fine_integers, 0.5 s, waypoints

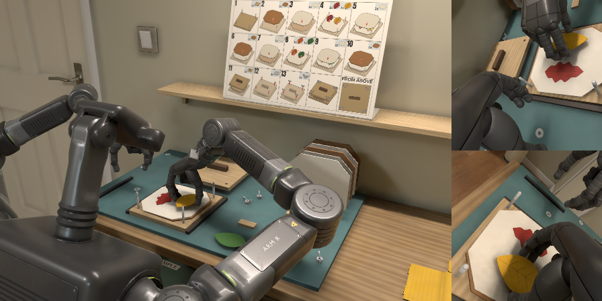R 524 45 51, 0 0 -100, -3 100 0, 49, tips 15 9 124, 24 73 125, 6 73 125, -9 40 65, -21 39 58. L 524 223 103, 0 0 -100, -67 75 0, 61, tips 15 -6 125, 23 -81 126, 6 -82 125, -10 -40 66, -21 -39 60. Base. Camera -238 -512 578, 80 46 -39, 49 -87 -1
52352,4515,5141,-452,31374,-33,4917,1477,896,12424,2386,7295,12546,614,7332,12538,-946,4032,6484,-2130,3883,5832,52415,22260,10323,11189,-29340,8,6068,1513,-600,12457,2344,-8139,12561,619,-8197,12533,-998,-4035,6612,-2150,-3935,5978,0,0,0

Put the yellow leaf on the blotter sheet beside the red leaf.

52367,4512,5111,-451,31380,-34,4545,1448,1117,12423,2381,7256,12551,614,7137,12501,-957,4047,6543,-2110,3883,5818,52424,20493,6782,1390,-31335,48,5385,1528,-1100,12444,2345,-7968,12559,620,-8021,12530,-993,-4080,6504,-2141,-3932,5900,-2,-17,-3
